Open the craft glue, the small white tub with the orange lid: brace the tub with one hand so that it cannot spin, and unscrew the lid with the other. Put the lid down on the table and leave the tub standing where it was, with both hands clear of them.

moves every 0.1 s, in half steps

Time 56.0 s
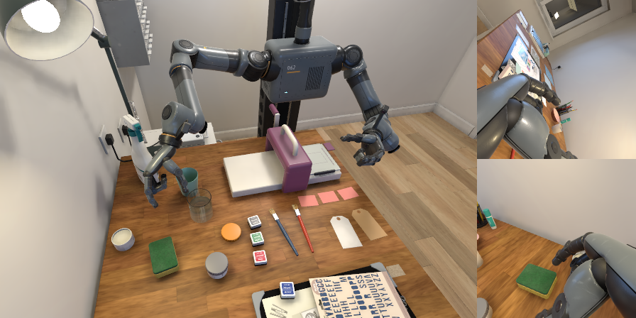C542 R453640364537578451415507447048t517503623i527590625m506544575r487540566e448592492 L583625393407480468471485594051t517500623i528408625m506457575r487460567e657666503

R542472505500466500500
R528482503500478500500
R512490501
R502496500500496498500
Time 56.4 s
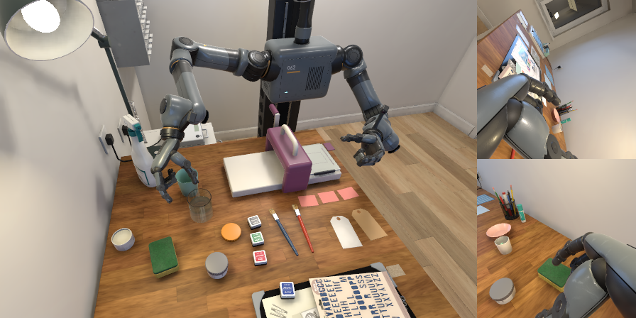C542 R460636365546579458426507433048t517503623i527590625m506544575r487540566e448591493 L583625393407480468471485594051t517500623i528408625m506457575r487460567e657666503

R500500500
R500500500500500500500
hold
hold
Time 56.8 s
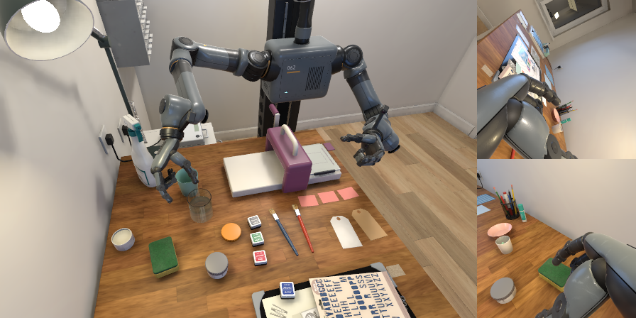C542 R459636365546578458427507432048t517503623i527590625m506544575r487540566e448591493 L583625393407480468471485594051t517500623i528408625m506457575r487460567e657666503

hold
hold
hold
hold
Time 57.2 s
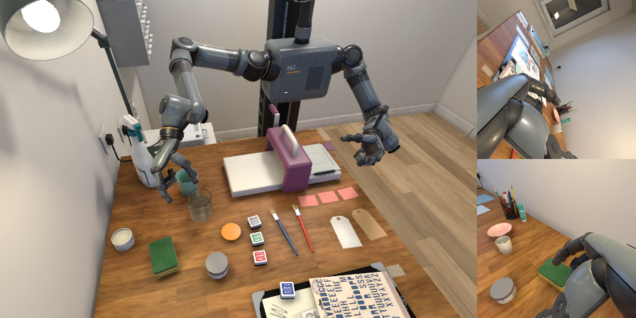C542 R459636365546578458427507432048t517503623i527590625m506544575r487540566e448591493 L583625393407480468471485594051t517500623i528408625m506457575r487460567e657666503

hold
hold
hold
hold
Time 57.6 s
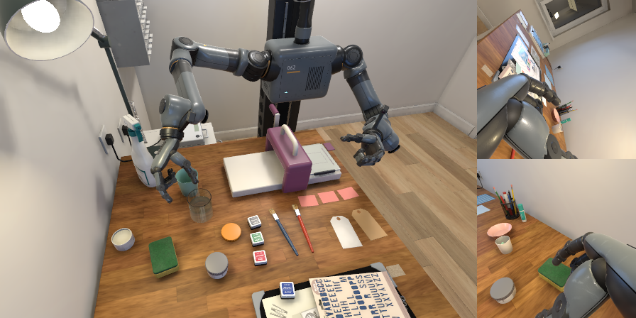C542 R459636365546578458427507432048t517503623i527590625m506544575r487540566e448591493 L583625393407480468471485594051t517500623i528408625m506457575r487460567e657666503

done
